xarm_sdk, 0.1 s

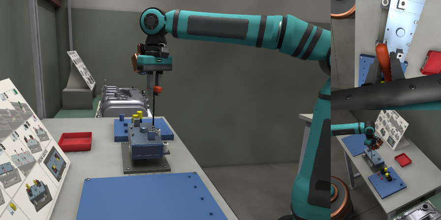R 549 -112 1094, 0 0 -100, 77 63 0, 17. Camera 450 753 1241, 7 -97 -23, -100 -8 3
arm.set_servo_cartesian([549.2, -111.5, 1094.4, 179.8, -0.1, 129.4])
arm.set_gripper_position(134)

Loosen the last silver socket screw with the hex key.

arm.set_servo_cartesian([548.3, -111.1, 1095.4, 179.9, -0.1, 95.9])
arm.set_gripper_position(0)
